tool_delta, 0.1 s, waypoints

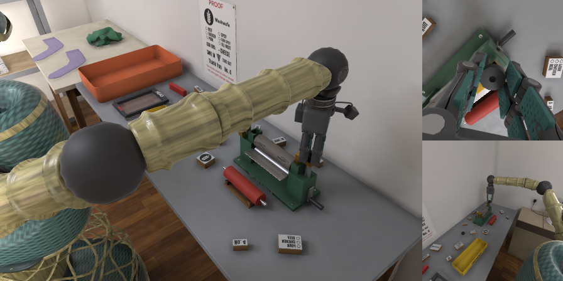R 217 544 634, -1 100 1, -41 1 -91, 28. Camera 722, -4 61 79, 100 6 0

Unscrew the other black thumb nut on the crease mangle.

R500501499500500455492
